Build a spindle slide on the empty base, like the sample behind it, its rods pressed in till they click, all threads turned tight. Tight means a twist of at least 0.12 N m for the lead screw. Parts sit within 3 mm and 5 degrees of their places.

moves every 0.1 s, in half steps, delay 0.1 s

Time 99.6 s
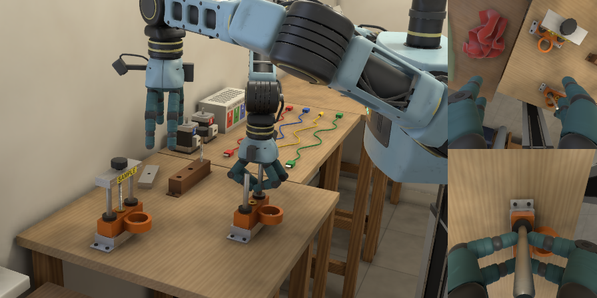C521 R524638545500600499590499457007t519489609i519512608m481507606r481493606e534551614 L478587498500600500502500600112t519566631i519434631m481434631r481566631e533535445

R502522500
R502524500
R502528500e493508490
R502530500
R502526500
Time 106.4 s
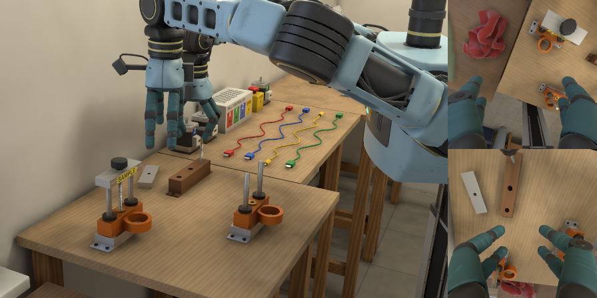C521 R483616578502600499598498480050t519467631i519533631m481533631r481467631e542551626 L478587499500600500502500600112t519566631i519434631m481434631r481566631e533535445

R405566578502486504500
R405570576502486504500
R407572576502486504500
R413574572502486504500
R430576559502488504500
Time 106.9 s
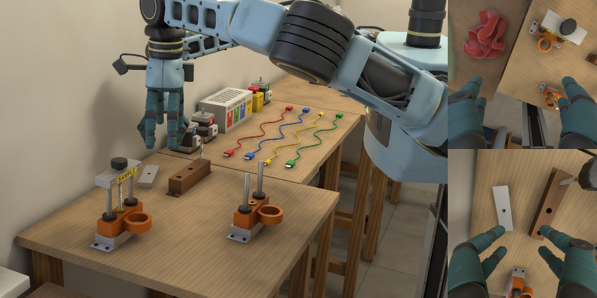C521 R464629593501600499599498490050t519467631i519533631m481533631r481467631e535560619 L478587499500600500502500600112t519566631i519434631m481434631r481566631e533535445

R449578541
R471568522
R487554509500498502500
R498532502
R502516500
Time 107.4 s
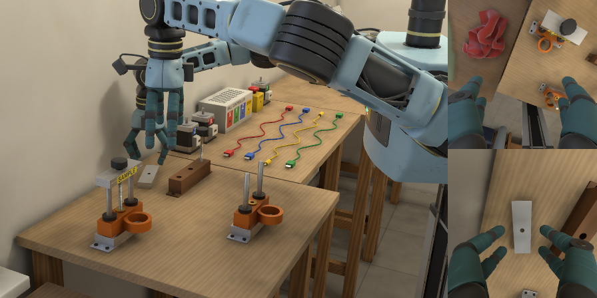C521 R457642599501600500600499493050t519467631i519533631m481533631r481467631e531569612 L478587499500600500502500600112t519566631i519434631m481434631r481566631e533535445

hold
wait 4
R504498498
R504496498
hold
hold
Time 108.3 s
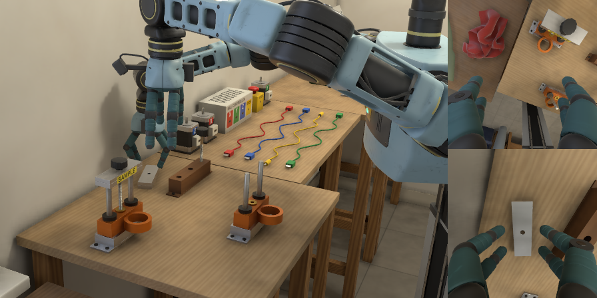C521 R457643599501600500600499493050t519467631i519533631m481533631r481467631e531569612 L478587499500600500502500600112t519566631i519434631m481434631r481566631e533535445

hold
R504506498
R504518498
R504536498502500502500
R504548498
R504548498
